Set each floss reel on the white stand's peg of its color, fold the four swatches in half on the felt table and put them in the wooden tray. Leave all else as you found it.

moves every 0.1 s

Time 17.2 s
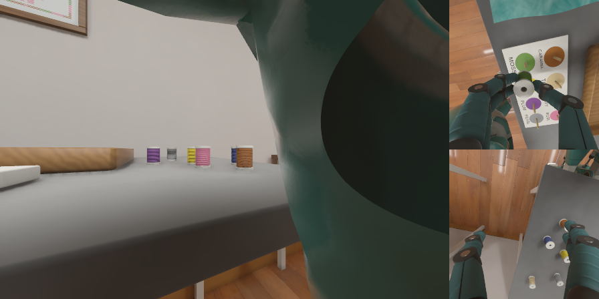C499 R544469333500600500426500433126t500425646i512574647m488574647e606447310 L403485241500600500480500598023t500522645i512482646m488480647e376449175 E457500

hold
hold
hold
L500500500
L498501500
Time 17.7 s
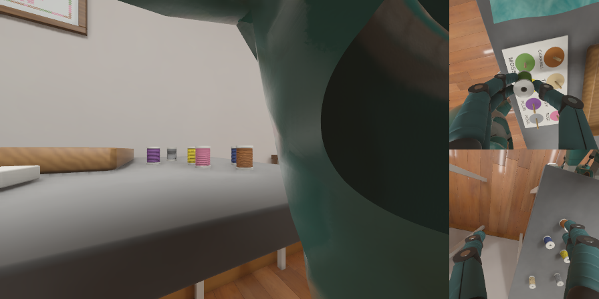C499 R544469334500600500426500433126t500425646i512574647m488574647e606447310 L403485241500600500480500598023t500522645i512482646m488480647e376449175 E457500

L496501499
L495501499
L495502500
L495502500
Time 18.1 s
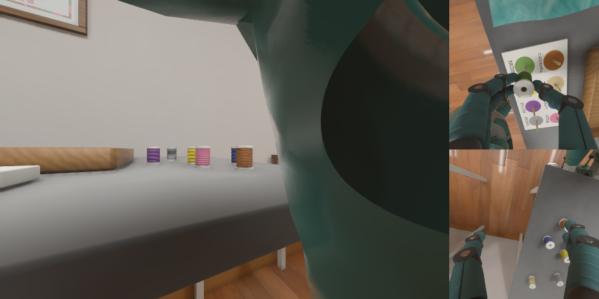C499 R544469334500600500426500433126t500425646i512574647m488574647e606447310 L401486241500600500480500598023t500522645i512482646m488480647e376450174 E457500

L495502500
L496502499
L497503499
L498504500
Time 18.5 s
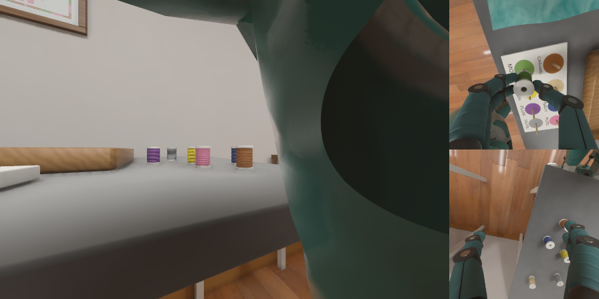C499 R544469334500600500426500433126t500425646i512574647m488574647e606447310 L399487240500600500480500598023t500522645i512482646m488480647e376450173 E457500

L499505500
L499505500
L499505500
L500505500
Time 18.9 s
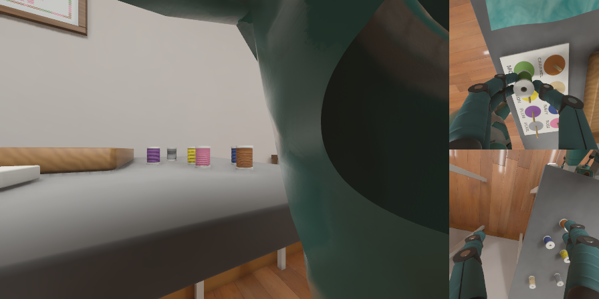C499 R544469334500600500426500433126t500425646i512574647m488574647e606447310 L399489240500600500480500598023t500522645i512482646m488480647e376451172 E457500

L500505500
L500505500
L500505500
L500506500
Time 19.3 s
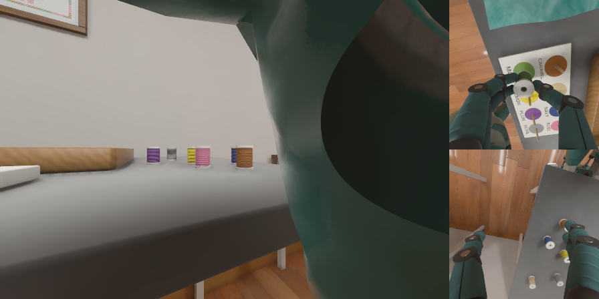C499 R544469334500600500426500433126t500425646i512574647m488574647e606447310 L399492240500600500480500598023t500522645i512482646m488480647e376452172 E457500

L500506500
L500505500
L500505500
L500505500
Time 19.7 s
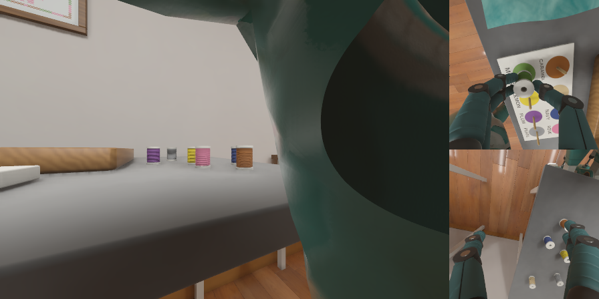C499 R544469334500600500426500433126t500425646i512574647m488574647e606447310 L399494240500600500480500598023t500522645i512482646m488480647e376452171 E457500

L500505500
L500505500
L500505500
L500505500
